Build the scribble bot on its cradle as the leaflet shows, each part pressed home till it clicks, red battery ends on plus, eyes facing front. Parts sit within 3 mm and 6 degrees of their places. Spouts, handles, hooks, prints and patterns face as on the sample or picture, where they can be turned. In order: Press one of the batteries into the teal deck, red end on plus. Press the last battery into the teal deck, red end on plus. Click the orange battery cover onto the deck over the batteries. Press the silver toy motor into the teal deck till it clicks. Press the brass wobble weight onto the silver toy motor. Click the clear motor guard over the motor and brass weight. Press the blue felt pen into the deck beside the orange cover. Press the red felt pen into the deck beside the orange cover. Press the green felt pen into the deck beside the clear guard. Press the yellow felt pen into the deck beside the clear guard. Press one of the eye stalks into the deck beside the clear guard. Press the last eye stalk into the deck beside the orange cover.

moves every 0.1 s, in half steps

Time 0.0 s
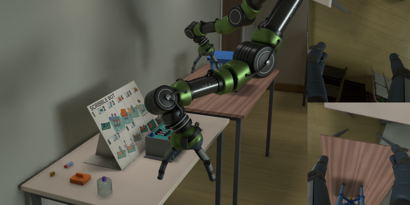C518 R564648818500600500402500518126t500425646i512574647m488574647e599566758 L517648522500600500598500482126t500575645i512426647m488426647e573575568

R504498499t500501500i500499500m500499500 L502498500t500499500i500501500m500501500
R499498496500498500500t500509500i500491500m500491500 L498498500499496502500t500491500i500509500m500509500
R492496492500494502500t500512500i500488500m500488500 L490498500499492504500t500488500i500512500m500512500
R475494482499484502500t500511499i500489499m500489499 L477496500497482511500t500489500i500511500m500511500
R455492470499474504500t500510499i500490499m500490499 L463492501496472516500t500489500i500511500m500511500
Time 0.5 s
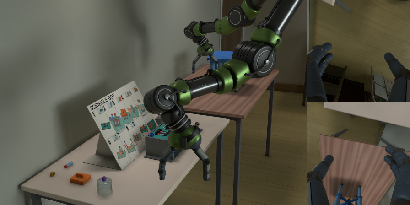C518 R562648817499600500401500513105t500438646i512560647m488560647e599567757 L515648522497600499599503488106t500562646i512439647m488439647e572574568

R437488456500464506500t500511500i500489500m500489500 L453490501495462520500t500489500i500511500m500511500
R426484444500458506500t500512500i500488500m500488500 L447488503495456520500t500489500i500511500m500511500
R422482437500452506500t500512500i500488500m500488500 L447486503495454520500t500489500i500511500m500511500
R423480433500450506500t500512500i500488500m500488500 L449484502495452520500t500489500i500511500m500511500
R427480430500450506500t500512500i500488500m500488500 L451482504496452517500t500489500i500511500m500511500
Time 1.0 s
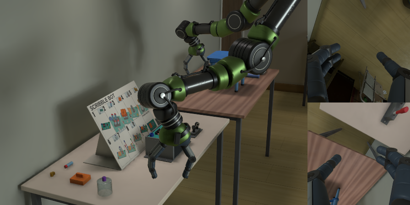C518 R547645806496600498401496484069t500456645i512543647m488543647e596570749 L504646522485599492597516517072t500545646i512456647m488456647e569572566

R430478427500450506500t500512500i500488500m500488500 L454480505498452517500t500489500i500511500m500511500
R435478423499450504500t500512500i500488500m500488500 L458480506500452515500t500489500i500512500m500512500
R439476420499448504500t500512500i500488500m500488500 L461480510501450514500t500488500i500512500m500512500
R442476418500448502500t500512500i500488500m500488500 L463478509503450512500t500488500i500512500m500512500
R446474417500448502500t500504499i500497499m500497499 L466476511504450509500t500495499i500504499m500504499
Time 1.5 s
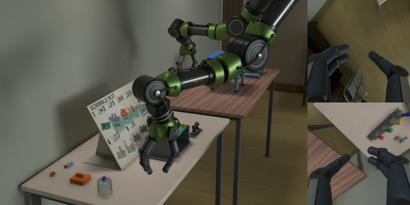C518 R534641791494600496413493451033t500474646i512525647m488525647e594575738 L495642523480597486585524547037t500528646i512473647m488473647e566569565

R450474414500450502500t500511497i500491498m500491498 L468476512506450507500t500487496i500510497m500510497
R456472414500450502500t500503500i500498500m500498500 L471476516507450504500t500496499i500503499m500503499
R461472411502450500500t500510498i500492499m500492499 L473476517507450504500t500489497i500508498m500508498
R466470412502448500500t500498501i500500501m500500501 L476474518509450504500t500503501i500498501m500498501
R469470411504448499500t500505499i500496499m500496499 L478474520511450501500t500496499i500503500m500503500
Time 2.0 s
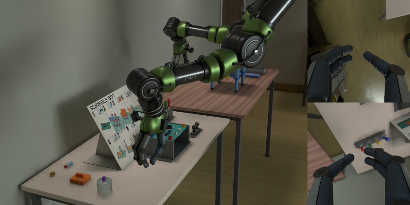C518 R525635774496600496435494425021t500481644i512519646m488519646e595579728 L489638526482597484563524574024t500520644i512479645m488479645e563565564

R473468410504450499500t500496502i500502501m500502501 L479472522512452499500t500506502i500497502m500497502
R478468411503450497500 L482470525514452497500
R482466410503450497500t500496501 L482470527515452494500i500498501m500498501
R486468413503450497500 L485468531515452494500
R492468418505452497500 L485468533516452492500
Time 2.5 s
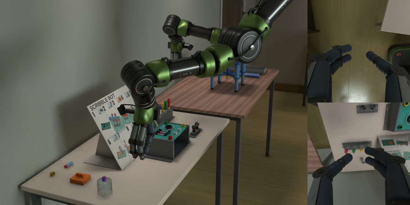C518 R521629756498600498464497407025t500478645i512521647m488521647e598583719 L485632531490599488536515592030t500524645i512477647m488477647e560562563

R497472431505460497500 L488468536518454491500
R499478447504470499500 L489464538520454489500
R500486467502482500500 L490466535518460489500
R502492485 L493470531516468490500
R501496496500496500500 L498480523511478493500
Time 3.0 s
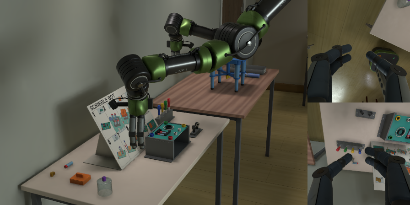C518 R520626748500600500480500402026t500478645i512521647m488521647e601585714 L483627537499600498510502599030t500524645i512477647m488477647e558559562

L500486515
hold
hold
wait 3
R505498503
L505496503
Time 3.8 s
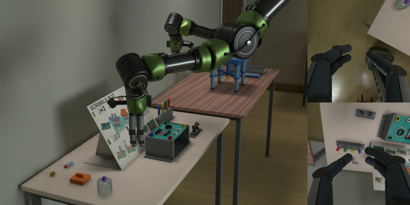C518 R520626748500600500480500402026t500478645i512521647m488521647e601585714 L483626538500600500506500600030t500524645i512477647m488477647e557558562

L507496502
R505498503
L505496503
hold
hold
B502500499
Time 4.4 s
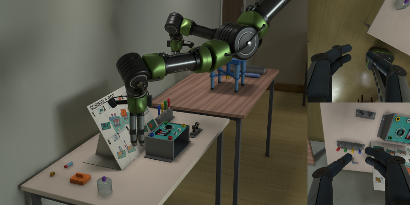C518 R521626748500600500480500402026t500478645i512521647m488521647e601585714 L483626539500600500506500600030t500524645i512477647m488477647e558559562

B507499496
B516498491
B524496487
B532495482
B539494479
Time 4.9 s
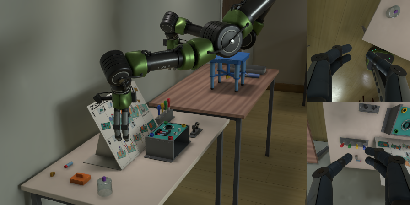C518 R515625757500600500476500403026t500478645i512521647m488521647e594585719 L468626550500600500511500599030t500524645i512477647m488477647e546558568

B545493475
B549492473
B551491471
B552491471
B552491471
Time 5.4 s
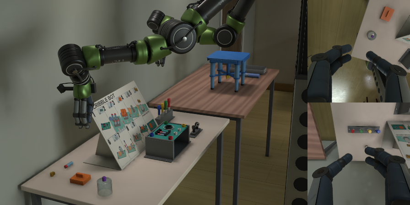C518 R501626779500600500466500406026t500478645i512521647m488521647e578585733 L435626578500600500520500598030t500524645i512477647m488477647e515559588

B552492471
B549492472
B545493475
B539494478
B533495482
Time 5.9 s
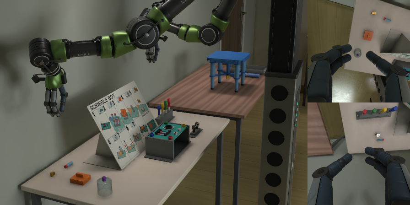C518 R491626801500600500458500409026t500478645i512521647m488521647e564585748 L406626606501600500529500596030t500524645i512477647m488477647e487559610

B525496486
B517498491
B508499495
hold
hold
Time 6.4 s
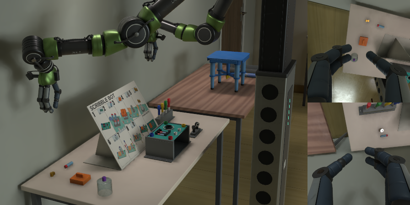C518 R490626806500600500456500410026t500478645i512521647m488521647e560585753 L400626614500600500531500595030t500524645i512477647m488477647e479559617

hold
hold
hold
hold
hold
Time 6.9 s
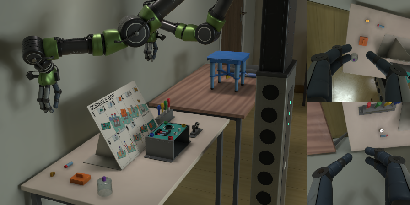C518 R490626807500600500456500410026t500478645i512521647m488521647e559585753 L400626614500600500531500595030t500524645i512477647m488477647e479559617

hold
hold
R504500500 L504498500
R503508501e495506503 L504506503e494502501
R501522502e495520503 L502520504e494516501
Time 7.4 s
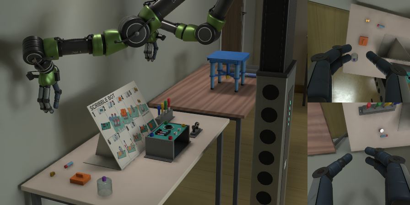C518 R490626806500600500456500410026t500478645i512521647m488521647e559585753 L400626614500600500531500595030t500524645i512477647m488477647e479559617

R501538502e496538502 L504536503e496534500
R503554501e496548502 L503552501e496544500
R503566501e498554501 L504564500e496548500
R504566500e498556501 L504564500e496550500
R503562501e496556502 L504560500e496552500
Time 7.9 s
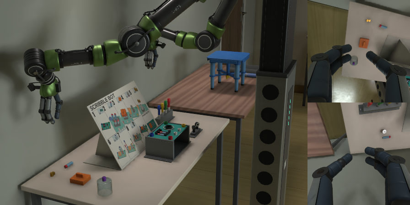C518 R490637806500600500456500410026t500478645i512521647m488521647e559594753 L400638614500600500531500595030t500524645i512477647m488477647e478567617

R503556501e496556502 L503554501e496552500
R503556501e496556502 L504552503e496552500
R504556503e496554502 L504552503e496552500
R503554501e496554502 L504552503e496552500
R503556501e496554502 L504554503e496552500
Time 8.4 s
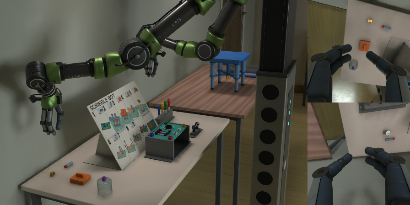C518 R490649806500600500456500410026t500478645i512521647m488521647e559605753 L400649614500600500531500595030t500524645i512477647m488477647e478578617

R503554501e496556502 L503554501e496552500
R503556501e496556502 L503554501e496554500
R503554501e496556502 L503554501e496554500
R503548501e495556503 L503548501e498556501
R503536501e495548503 L503534501e498550501
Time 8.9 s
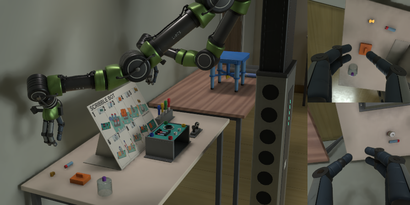C518 R490659806500600500456500410026t500478645i512521647m488521647e559616753 L400659614500600500531500595030t500524645i512477647m488477647e478590617

L505518502
L505506502
hold
hold
R502496499500494500500
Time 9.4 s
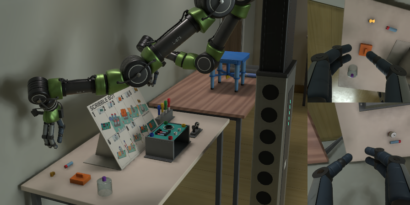C518 R490661806500600500456500410026t500478645i512521647m488521647e559620753 L401661614500600500531500595030t500524645i512477647m488477647e479595617

R501492497498484501500
R496488493496472500500
R492490486496462500500
R487496480495454498500
R484504475495452498500
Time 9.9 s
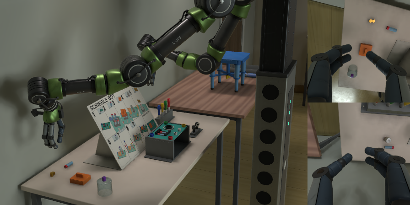C518 R488659804501600498476498403026t500478645i512521647m488521647e560621752 L401661614500600500531500595030t500524645i512477647m488477647e479594617

R478512469493450499500
R474518464493450499500 L503498501
R470524462495450498500
R468530458495450498500
R466536455495450498500
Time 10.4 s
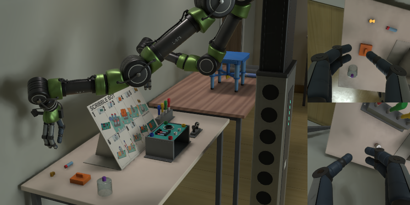C518 R482664797504600494509494401026t500478645i512521647m488521647e561622750 L400661614500600500531500595030t500524645i512477647m488477647e479594617

R465538453495450498500
R464542451495450498500
R463546450495450498500
R463548450496450497500
R463550450495450496500
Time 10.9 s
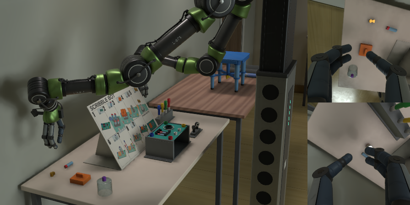C518 R475672787508599493542490410026t500478645i512521647m488521647e560622748 L400661614500600500531500595030t500524645i512477647m488477647e479594617

R464550451495450496500
R465552453495450496500
R467552457496450497500
R471552459496450497500
R473548463498450496500
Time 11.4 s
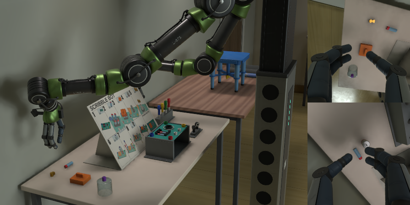C518 R468683778514599494569486429026t500478645i512521647m488521647e556620746 L400661614500600500531500595030t500524645i512477647m488477647e479594617

R476546465497450495500
R480544472499450494500
R485544476497452495500
R489538483498460496500
R494530489499470498500
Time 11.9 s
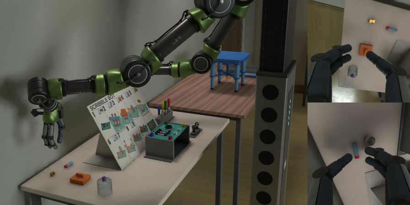C518 R464691773520598498587482454026t500478645i512521647m488521647e552618746 L400661614500600500531500595030t500524645i512477647m488477647e479594617

hold
R502508499
hold
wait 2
R502502499501500506500t500502500i500498500m500498500
R501506497500498512500t500506498i500495499m500495499
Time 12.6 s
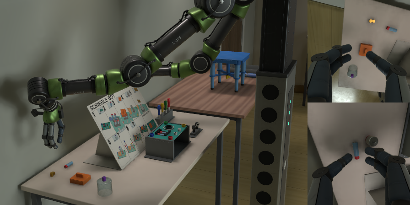C518 R464693773519598499589482459025t500478645i512521647m488521647e552618746 L400661614500600500531500595030t500524645i512477647m488477647e479594617

R502514495499498523500t500502500i500498500m500498500
R502520492499498532500t500499500i500501500m500501500
R502528492501500531500t500498501
R503534494502500524500t500503500i500496500m500496500
R503532496t500504500
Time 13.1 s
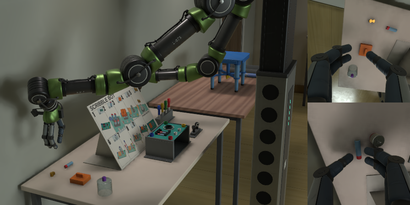C518 R463697771503600500591498460021t500481645i512519646m488519646e560622744 L401661614500600500531500595030t500524645i512477647m488477647e479594617

R504528498t500504500
R502518499t500504500i500496500m500496500
Rt500504500i500496500m500496500
Rt500504500i500496500m500496500
Rt500499500i500499500m500499500
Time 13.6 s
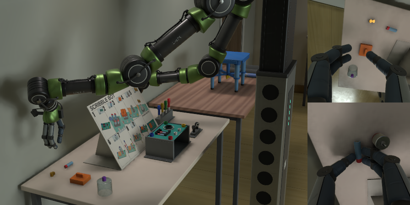C518 R463701771500600500592500460010t500486645i512513647m488513647e561622744 L400661614500600500531500595030t500524645i512477647m488477647e479594617

Rt500504498i500497498m500497498
Rt500509496i500493497m500494497
Rt500513495i500492497m500492497
Ri500492497
Rt500511496m500492497 L503496501
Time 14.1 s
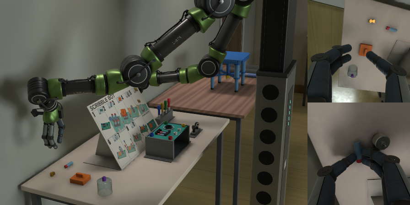C518 R463701771500600500592500460007t500488644i512512646m488512646e561622744 L400661614500600500531500595030t500524645i512477647m488477647e479594617

R503492501t500510496i500491497m500491497e496490502 L503490501e496486500
R503480501e496478502 L503478501e496474500
R501462502e496462502 L503460501e496458500
R501446502e496450502 L505444502e498448501
R503432501e498444501 L505430502e498442501
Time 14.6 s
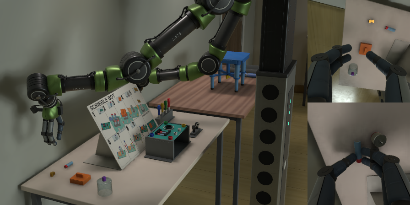C518 R463697771500600500592500460007t500488644i512512646m488512646e561618744 L400657614500600500531500595030t500524645i512477647m488477647e479590617

R503432501e498442501 L505430502e498438501
R503434501e498440501 L504434503e496438500
R503440501e496440502 L504440503e496436500
R503438501e496440502 L503438501e496436500
R503440501e496440502 L503438501e496436500
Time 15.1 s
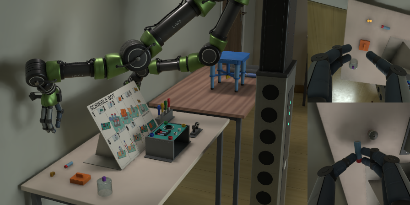C518 R463684771500600500592500460007t500488644i512512646m488512646e561607744 L400644614500600500531500595030t500524645i512477647m488477647e479579617

R503440501e496440502 L504440500e496436500
R503442501e495440503 L504440500e496436500
R503442501e495440503 L505442502e496436500
R503442501e495440503 L504440503e496436500
R503442501e495440503 L504442503e496436500
